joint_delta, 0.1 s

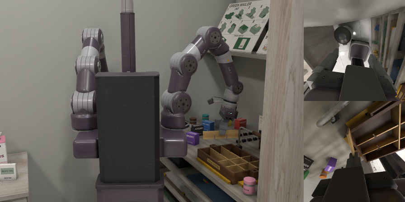R joints 64 12 24 117 9 38 18, 198 -420 115, 0 22 -98, -100 0 0, 3. L joints -4 26 7 112 0 36 4, 430 162 133, 0 0 -100, 0 -100 0, 94. Torso joints 725. Base. Camera -1270 -67 605, 97 -2 -22, -2 -100 -1

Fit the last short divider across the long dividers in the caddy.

R589493511518425509339497 L499500500500499500501500 B500500500
